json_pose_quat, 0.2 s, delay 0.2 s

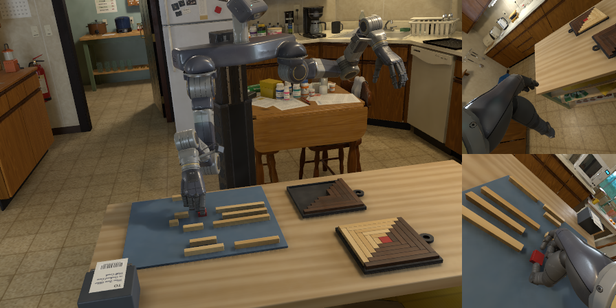R 483 -396 20, 1 3 -100, 95 -30 0, 20, tips 17 23 107, 17 71 108, 6 43 74, -10 40 66, -21 39 60. L 393 432 284, 0 0 -100, -100 0 0, 96, tips 15 12 123, 21 -106 124, 4 -106 125, -13 -107 122, -28 -104 102. Base. Camera 1614 -761 696, -85 36 -38, 42 90 -8
{"right": {"position": [0.483, -0.396, 0.020], "rotation": [0.009, -0.805, -0.593, -0.014], "gripper": 0.020, "thumb": [0.017, 0.023, 0.107], "index": [0.017, 0.071, 0.108], "middle": [0.006, 0.043, 0.074], "ring": [-0.010, 0.040, 0.066], "little": [-0.021, 0.039, 0.060]}, "left": {"position": [0.393, 0.432, 0.284], "rotation": [0.002, 0.707, -0.707, 0.000], "gripper": 0.096, "thumb": [0.015, 0.012, 0.123], "index": [0.021, -0.106, 0.124], "middle": [0.004, -0.106, 0.125], "ring": [-0.013, -0.107, 0.122], "little": [-0.028, -0.104, 0.102]}, "base": [0.000, 0.000, 0.000]}

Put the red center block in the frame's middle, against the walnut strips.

{"right": {"position": [0.484, -0.395, 0.017], "gripper": 0.016, "thumb": [0.017, 0.027, 0.107], "index": [0.018, 0.067, 0.108], "middle": [0.006, 0.043, 0.073], "ring": [-0.010, 0.040, 0.065]}, "left": {"position": [0.392, 0.432, 0.284]}}
